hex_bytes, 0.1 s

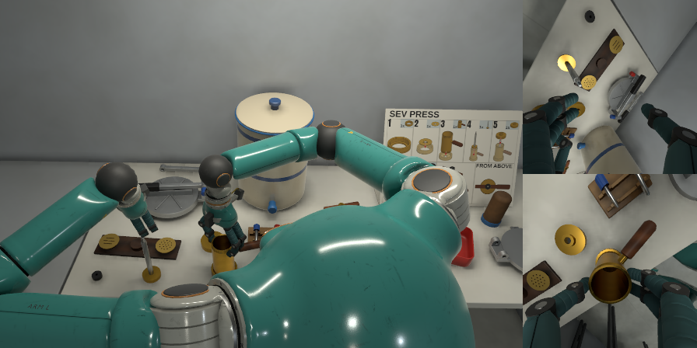R -86 792 685, 1 100 1, 83 0 -56, 47, tips 0 -33 145, 12 31 146, -12 31 146. L -279 684 694, -11 83 55, -51 -52 69, 88, tips 0 53 146, 12 -52 147, -12 -52 147. Base. Camera 906, 1 64 77, 100 -1 0

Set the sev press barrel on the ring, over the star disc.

800800800800800800BF98008008008008008008008008008008008008008008004D3800800800800800800800800800800800800
